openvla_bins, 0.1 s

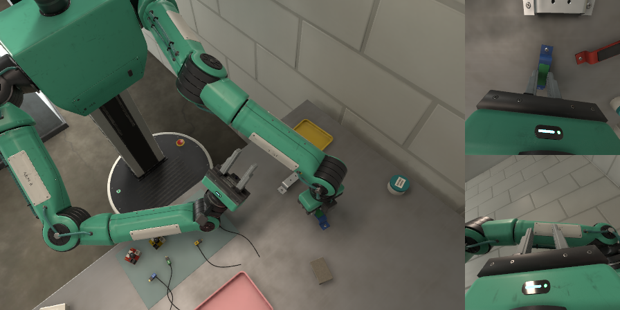R 28 14 767, 46 -69 -55, 72 66 -21, 40. L 239 151 944, 9 50 86, 87 -47 18, 19. Camera 945, -10 -51 -86

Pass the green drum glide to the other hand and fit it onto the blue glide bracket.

128 128 128 128 128 128 93 128 128 128 128 128 128 0
